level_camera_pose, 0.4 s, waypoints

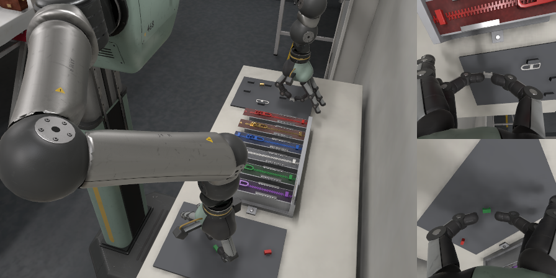R 15 733 446, -1 100 3, -55 -3 84, 26, tips 0 -23 129, 23 103 129, 0 21 130, -23 103 129. L 275 701 963, 2 100 -2, -84 3 54, 10, tips 0 17 129, 23 -91 138, 0 -11 131, -23 -91 139. Base. Camera 761, 0 67 74, 100 0 0
R504683361499600503445497584026t500500500i500500500m500500500r500500500 L569675491502600498416503554010t500500500i500500500m500500500r500500500 B500500500

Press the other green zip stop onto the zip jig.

Rr500501500 L554664474501600498442502582000t500499498m500504499r500496496
